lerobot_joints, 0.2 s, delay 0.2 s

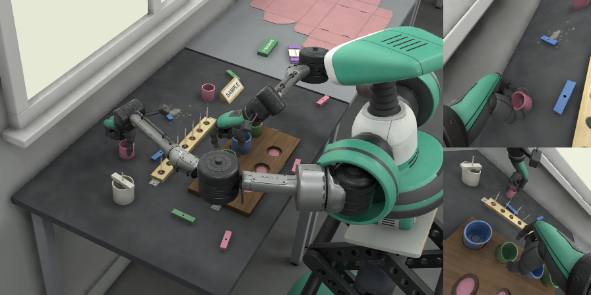R joints 91 20 -78 117 44 -102 87, 464 44 77, 0 1 -100, 100 -1 0, 37, tips 14 10 125, 15 80 126, 6 44 63, -10 42 57, -22 41 51. L joints 100 27 -88 51 99 -52 -19, 734 143 37, 0 0 -100, -77 63 0, 24, tips 15 -19 125, 15 -74 126, 6 -43 74, -10 -41 66, -22 -40 59. Torso joints 157. Base. Camera -69 1248 1191, 32 -69 -65, -88 -46 7
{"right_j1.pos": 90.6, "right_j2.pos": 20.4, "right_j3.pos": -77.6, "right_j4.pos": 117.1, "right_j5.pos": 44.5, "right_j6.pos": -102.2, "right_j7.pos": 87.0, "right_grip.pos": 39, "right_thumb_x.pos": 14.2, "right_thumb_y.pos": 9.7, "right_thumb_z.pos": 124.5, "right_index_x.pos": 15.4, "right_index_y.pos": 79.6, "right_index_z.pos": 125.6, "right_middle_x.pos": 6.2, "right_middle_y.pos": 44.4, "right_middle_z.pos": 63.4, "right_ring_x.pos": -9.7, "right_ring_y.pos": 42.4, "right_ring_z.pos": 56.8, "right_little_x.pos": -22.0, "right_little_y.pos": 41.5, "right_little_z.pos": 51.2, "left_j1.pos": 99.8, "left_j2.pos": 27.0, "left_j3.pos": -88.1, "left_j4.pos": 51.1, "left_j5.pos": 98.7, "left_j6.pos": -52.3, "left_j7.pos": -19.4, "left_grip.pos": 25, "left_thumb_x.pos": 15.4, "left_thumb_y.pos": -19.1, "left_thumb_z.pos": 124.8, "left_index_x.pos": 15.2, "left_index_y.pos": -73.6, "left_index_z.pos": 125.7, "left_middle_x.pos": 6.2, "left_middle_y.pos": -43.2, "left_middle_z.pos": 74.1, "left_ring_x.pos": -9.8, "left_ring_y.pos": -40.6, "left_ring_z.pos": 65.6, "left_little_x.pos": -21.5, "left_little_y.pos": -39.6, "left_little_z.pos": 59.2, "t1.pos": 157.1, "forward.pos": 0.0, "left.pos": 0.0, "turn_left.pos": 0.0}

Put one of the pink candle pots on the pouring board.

{"right_j1.pos": 93.2, "right_j2.pos": 31.3, "right_j3.pos": -72.2, "right_j4.pos": 114.7, "right_j5.pos": 49.2, "right_j6.pos": -99.9, "right_j7.pos": 79.8, "right_grip.pos": 44, "right_thumb_x.pos": 15.0, "right_thumb_y.pos": 7.6, "right_thumb_z.pos": 124.5, "right_index_x.pos": 15.4, "right_index_y.pos": 85.2, "right_index_z.pos": 125.5, "right_middle_x.pos": 6.2, "right_middle_y.pos": 43.8, "right_middle_z.pos": 74.1, "right_ring_x.pos": -9.7, "right_ring_y.pos": 40.4, "right_ring_z.pos": 63.8, "right_little_x.pos": -20.9, "right_little_y.pos": 39.8, "right_little_z.pos": 56.3, "left_j1.pos": 105.0, "left_j2.pos": 34.0, "left_j3.pos": -87.7, "left_j4.pos": 63.9, "left_j5.pos": 99.8, "left_j6.pos": -57.3, "left_j7.pos": -17.0, "left_grip.pos": 9, "left_thumb_x.pos": 16.3, "left_thumb_y.pos": -30.4, "left_thumb_z.pos": 122.3, "left_index_x.pos": 16.6, "left_index_y.pos": -59.4, "left_index_z.pos": 123.3, "left_middle_x.pos": 6.3, "left_middle_y.pos": -43.2, "left_middle_z.pos": 69.3, "left_ring_x.pos": -9.8, "left_ring_y.pos": -40.7, "left_ring_z.pos": 61.3, "left_little_x.pos": -20.5, "left_little_y.pos": -39.6, "left_little_z.pos": 56.2, "t1.pos": 157.7, "forward.pos": 0.0, "left.pos": -0.1, "turn_left.pos": 0.0}
